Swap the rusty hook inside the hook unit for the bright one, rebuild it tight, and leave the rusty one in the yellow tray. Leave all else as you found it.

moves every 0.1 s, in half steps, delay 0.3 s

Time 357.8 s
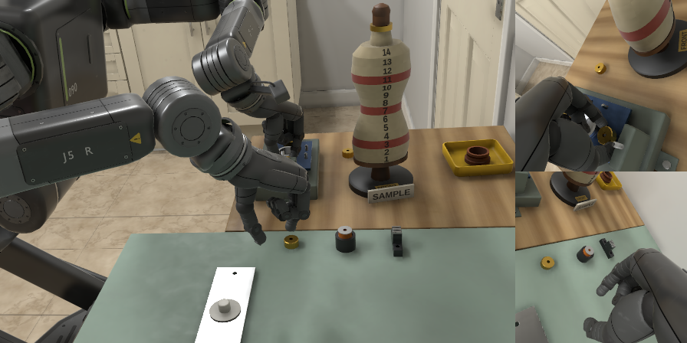C529 R495602399500600500588500547017t515524624i515570626m507543574r490541566l478539560e403549356 L501613469500600500425500434009t515470625i515437626m506456574r490460566l478461560e488552531

L499498502500630500500m500500497r500500497
L498498503500630500500t500492498i501508498m500500497r500500497l500500498
L498496503498622499500t500490498i501509498m500500497r500500497l500499498e491496602
L498496503497614501500t500489497i501510497m500500497l501499498
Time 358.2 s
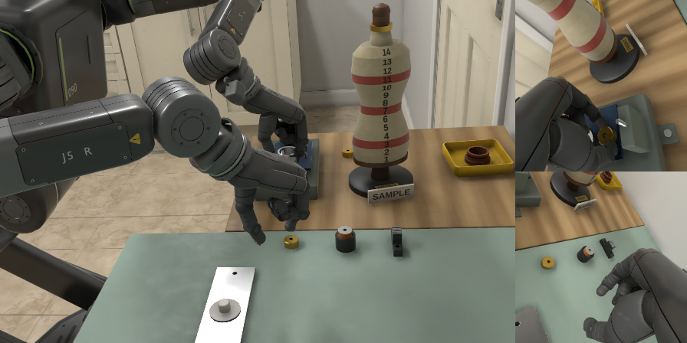C529 R495602400500600500588500547017t515524624i515570626m507543574r490541566l478539560e403549356 L501613469499600501400499503009t516471624i516438625m506456570r490460562l479461556e489546549

L499496502497594501500t500494499i501506499m500500499r500500499l500500499
L501498503497564501500t500501500i501501500m500500502r500500501l500501501
L501498503498530499500t499502500i500500499m500500502
L501498503500502500500t499502500i500499500
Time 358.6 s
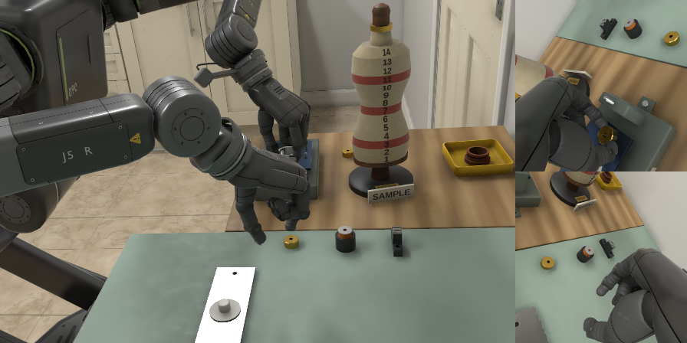C529 R495601399500600500588500547017t515524624i515570626m507543574r490541566l478539560e403549356 L501613469500600501431499572008t516470624i515437626m506456566r490460559l479460554e487545565

L499498502502470501500t499502500i499499500r500500501
L497498501499432502500i500499500
L497498501500400500500
L500498500498380499500t500499500
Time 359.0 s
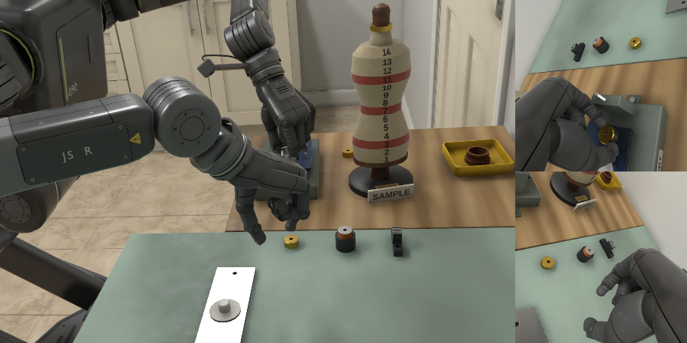C529 R495602399500600500588500547017t515524624i515570626m507543574r490541566l478539560e403549356 L501613469500600500445500583012t516472624i515436626m506456568r490460560l478461555e487545566

L500498500501372498500e511512391
L499498502501370498500t500499500i500499500m500500501r500500501l500500501
L499496502501370498500m500500502r500500502l500500502e497518380
L499498502500370500500e489512385
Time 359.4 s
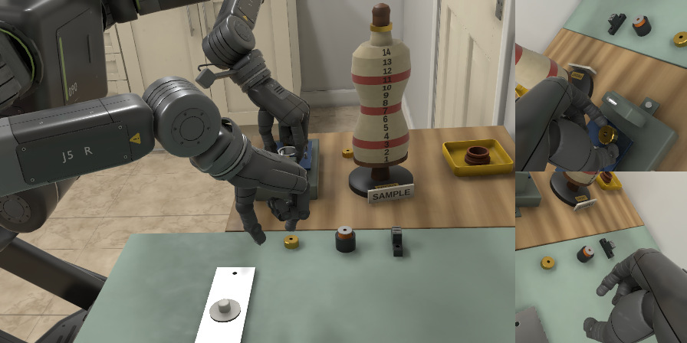C529 R495602399500600500588500547017t515524624i515570626m507543574r490541566l478539560e403549356 L501613469499600500406499534013t516473624i516435626m506456568r491461561l479461555e489548553

L498498503502380501500t500496500i500504500m500501505r499499504l501500504
L496496502503416499500t499500500i500505500
L496496502503458499500i500505500
L499498502500492500500t500498499i500503499r500500501
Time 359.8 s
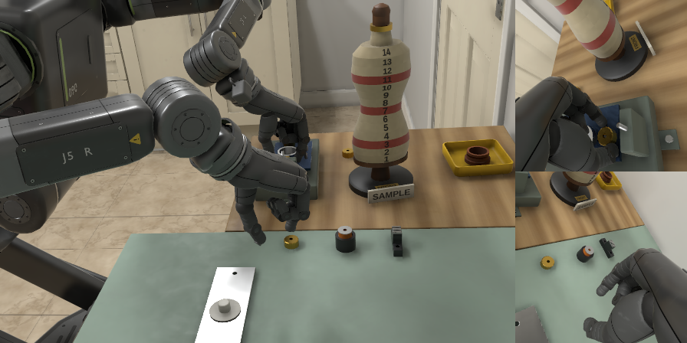C529 R495602399500600500588500547017t515524624i515570626m507543574r490541566l478539560e403550356 L501613469500600499412499453013t516473624i516434626m506456570r491461563l478461557e488551533

L499498502500522500500t503492498i501507497m500500499r500500499l500500499
L497498501500566500500t503486497i501512496m500500497r500500497l500500497e506466539
L499498502500604500500t502488497i501511496
L499496502500624500500t501494499i501507499m500500497r500500497l501500497e509456595
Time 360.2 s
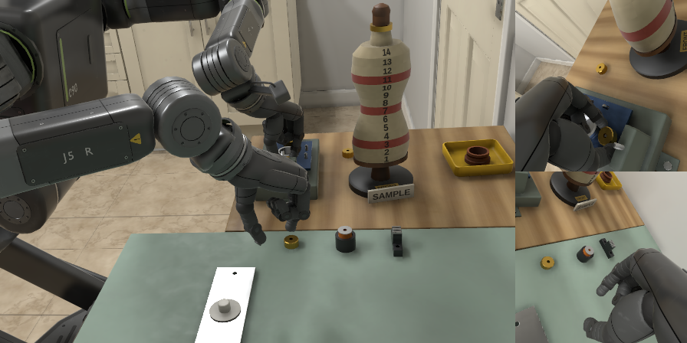C529 R495602400500600500588500547017t515524624i515570626m507543574r490541566l478539560e403550356 L501613469500600500427500432010t514472624i515437626m506457574r490460566l479461560e487552530

L499498502500628500500i501506499m500500497r500500497l501499498
L499498502500628500500t500494499m500500497l501499498e500480610
L499498502499628502500t499492498i501508498m500500497r500500497l500500498
L498498503497620501500t500490497i502509497m500500497l500500498e489492597
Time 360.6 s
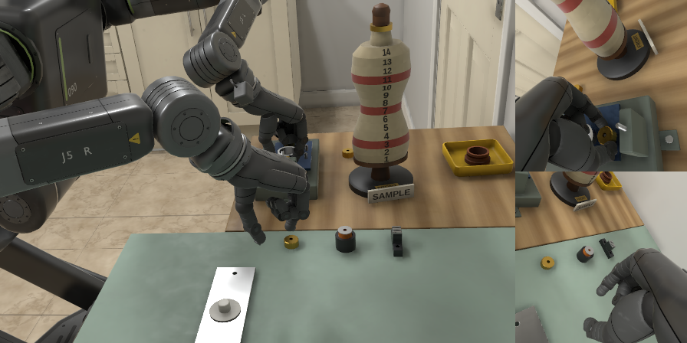C529 R494601400500600500588500547017t515524624i515570626m507543574r490541566l478539560e403549356 L501613469500600500400500490009t516471624i515438625m506456571r490460562l479461556e489545545

L498498503497610501500
L498498503498584499500t500496499i501504499m499500500r500499500l500499500
L499496502498552499500t500501500i499500500m500500502r500500501l500500501
L499498502499516502500t499502500i499499500
